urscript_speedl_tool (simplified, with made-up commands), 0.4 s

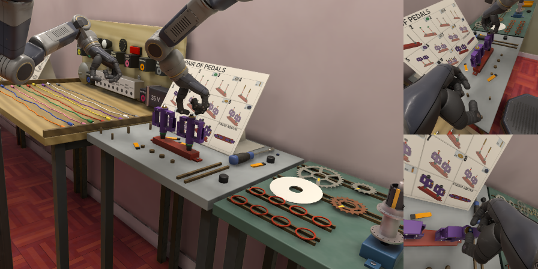R -6 258 991, 0 100 0, 93 0 36, 7, tips 17 31 106, 18 63 108, 7 44 73, -10 39 64, -21 39 59. L -318 212 1157, 3 88 -47, -100 0 -6, 14, tips 18 -27 106, 17 -67 108, 6 -44 74, -10 -40 66, -21 -39 60. Base. Camera 390, 3 30 95, 100 -9 0

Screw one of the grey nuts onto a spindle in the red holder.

right: speedl(in_tool([0.003, 0.003, 0.000, 0.00, 0.00, -1.90]), a=5)
right: rq_move(236)
right: set_thumb([0.000, 0.000, 0.000])
right: set_index([0.000, 0.000, 0.000])
right: set_middle([0.000, 0.000, 0.000])
right: set_ring([0.000, 0.002, 0.002])
right: set_little([0.000, 0.000, 0.000])
left: speedl(in_tool([0.002, -0.001, 0.000, 0.00, 0.00, 0.00]), a=5)
left: rq_move(219)
left: set_thumb([0.000, 0.000, 0.000])
left: set_index([0.000, 0.000, 0.000])
left: set_middle([0.000, 0.000, 0.000])
left: set_ring([0.000, 0.000, 0.000])
left: set_little([0.000, 0.000, 0.000])
set_base([0.000, 0.000, 0.000])
